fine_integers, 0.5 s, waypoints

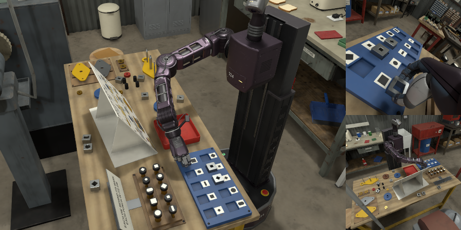R 497 142 856, -18 4 -98, 25 97 0, 30, tips 13 18 104, 20 61 105, 6 61 105, -8 36 47, -18 35 43. Base. Camera 1032 840 1843, -43 -63 -65, -83 56 1
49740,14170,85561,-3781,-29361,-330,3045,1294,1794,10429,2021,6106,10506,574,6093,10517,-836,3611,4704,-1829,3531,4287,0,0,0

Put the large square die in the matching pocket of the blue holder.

49754,14172,85247,-3798,-29368,-332,1757,1277,1688,10427,2021,6208,10505,563,6199,10518,-849,3590,4691,-1797,3533,4279,3,-12,0
